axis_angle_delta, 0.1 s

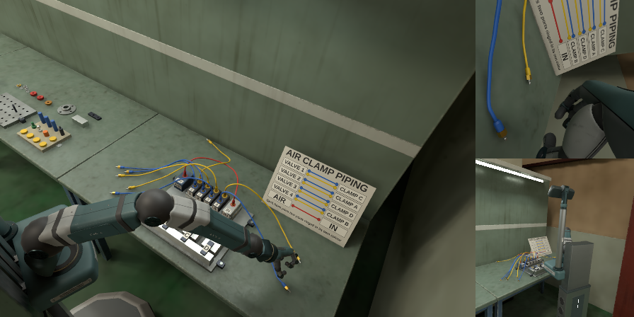R 693 -423 110, 7 -59 -80, 100 9 3, 15, tips 17 26 106, 17 68 108, 7 43 74. Base. Camera 164 -644 1156, 48 53 -70, 79 -60 9

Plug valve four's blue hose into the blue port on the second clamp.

position: 0.0 -1.0 -4.7; rotation: -0.72 0.50 0.49 2.1; gripper: 1.5; thumb: 0.0 0.0 0.0; index: 0.0 0.0 0.0; middle: 0.0 0.0 -0.1
base: 0.0 0.0 0.0
